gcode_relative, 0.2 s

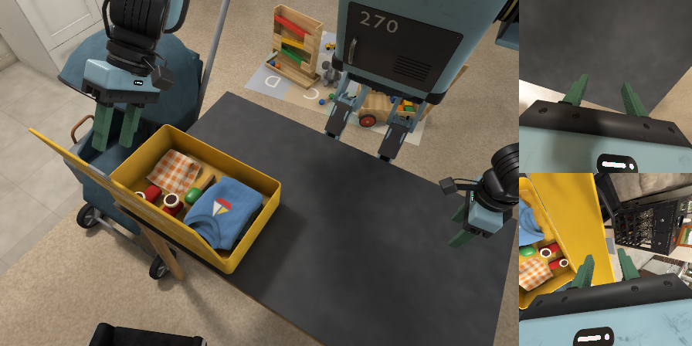R 718 -295 398, 64 -1 -77, 77 0 64, 43. L 405 304 151, 9 0 -100, -99 -9 -9, 60. Base. Camera 888 90 806, -48 -30 -82, -52 85 0

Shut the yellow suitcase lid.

T1 G91 G1 X11.3 Y-1.3 Z-4.1 A0.0 B0.5 C0.1 S43.0
